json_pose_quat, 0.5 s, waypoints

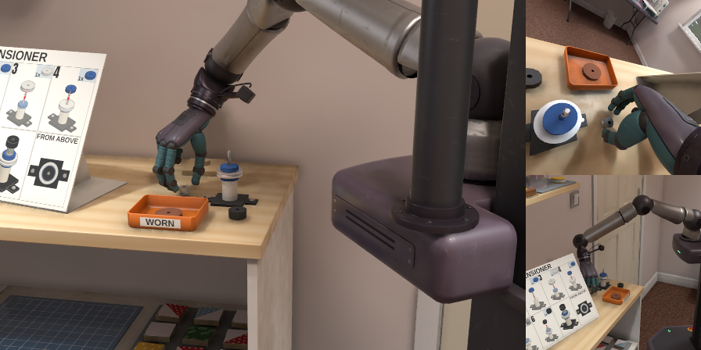R 631 221 830, 0 -1 -100, -29 96 -1, 36, tips 15 21 124, 24 72 125, 6 72 126, -10 40 66, -22 39 59. Base. Camera -649 593 1266, 88 -37 -30, -39 -92 0
{"arm": {"position": [0.631, 0.221, 0.830], "rotation": [0.000, -0.148, 0.989, -0.004], "gripper": 0.036, "thumb": [0.015, 0.021, 0.124], "index": [0.024, 0.072, 0.125], "middle": [0.006, 0.072, 0.126], "ring": [-0.010, 0.040, 0.066], "little": [-0.022, 0.039, 0.059]}, "base": [0.000, 0.000, 0.000]}

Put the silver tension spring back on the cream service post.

{"arm": {"position": [0.633, 0.222, 0.815], "rotation": [-0.001, -0.148, 0.989, -0.001], "index": [0.023, 0.072, 0.125], "ring": [-0.010, 0.040, 0.067], "little": [-0.021, 0.039, 0.059]}}
